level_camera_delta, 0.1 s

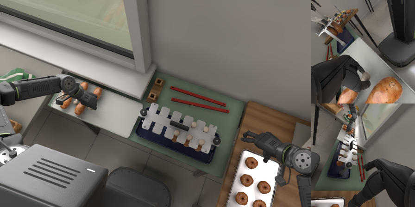R 324 807 138, 0 100 0, -61 0 79, 81, tips 13 -11 103, 20 88 105, 5 90 105, -9 34 55, -18 33 50. L -327 1046 380, -13 99 5, -91 -14 38, 9, tips 13 -24 104, 13 -55 105, 5 -37 55, -8 -34 50, -18 -34 44. Base. Camera 1839, -2 93 35, 100 2 0

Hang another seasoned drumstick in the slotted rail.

R500500500t500500500i501501499m500500500r500500500l501500499 L506451515494500486491t501493499i501506499m500499499r500499499l500499499 B500500500
